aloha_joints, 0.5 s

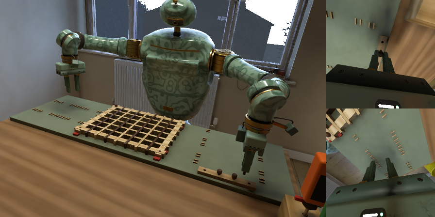R joints 116 71 -93 112 -123 117 -67, 480 -359 905, 0 0 -100, 93 -36 0, 30. L joints 96 46 -70 63 120 -122 -33, 636 403 862, 0 0 -100, 100 0 0, 13. Torso joints 186. Base. Camera 1194 332 1231, -87 -30 -39, -36 93 8
[1.684, 0.811, -1.227, 1.106, 2.096, -2.124, -0.576, 0.12, 2.025, 1.240, -1.615, 1.962, -2.155, 2.038, -1.164, 0.27, 0.186, 0.000, 0.000, 0.000]

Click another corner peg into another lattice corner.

[1.723, 0.691, -1.307, 1.307, 2.166, -2.136, -0.239, 0.00, 2.025, 1.241, -1.615, 1.961, -2.155, 2.038, -1.165, 0.27, 0.186, 0.000, 0.000, 0.000]
